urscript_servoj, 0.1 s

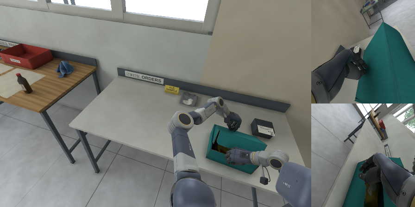R joints 36 53 -71 104 66 -69 -34, 456 -1 116, 26 8 -96, 9 99 11, 3, tips 15 38 124, 21 56 126, 4 56 126, -12 57 122, -33 54 109. L joints 15 97 -108 43 -30 55 122, 647 7 179, -2 -19 -98, -35 92 -18, 0, tips 11 -41 123, 21 -56 126, 4 -56 125, -13 -56 122, -27 -59 109. Torso joints 544. Base. Camera -106 276 923, 72 22 -66, 32 -95 4
servoj([0.6225, 0.9318, -1.2471, 1.8151, 1.1519, -1.2044, -0.5892]) # right
rq_move(247) # right
set_thumb([0.015, 0.038, 0.124]) # right
set_index([0.021, 0.056, 0.126]) # right
set_middle([0.004, 0.056, 0.126]) # right
set_ring([-0.012, 0.057, 0.122]) # right
set_little([-0.033, 0.054, 0.109]) # right
servoj([0.2574, 1.6872, -1.8840, 0.7523, -0.5313, 0.9610, 2.1325]) # left
rq_move(255) # left
set_thumb([0.011, -0.041, 0.123]) # left
set_index([0.021, -0.056, 0.126]) # left
set_middle([0.004, -0.056, 0.125]) # left
set_ring([-0.013, -0.056, 0.122]) # left
set_little([-0.027, -0.059, 0.109]) # left
set_torso([0.544])
set_base([0.000, 0.000, 0.0000])

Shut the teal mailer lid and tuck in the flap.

servoj([0.6212, 0.9338, -1.2443, 1.8118, 1.1545, -1.2048, -0.5895]) # right
set_little([-0.037, 0.053, 0.108]) # right
servoj([0.2664, 1.6751, -1.8884, 0.7769, -0.5341, 0.9451, 2.1323]) # left
rq_move(245) # left
set_thumb([0.017, -0.036, 0.125]) # left
set_index([0.021, -0.055, 0.126]) # left
set_middle([0.004, -0.056, 0.124]) # left
set_ring([-0.013, -0.057, 0.122]) # left
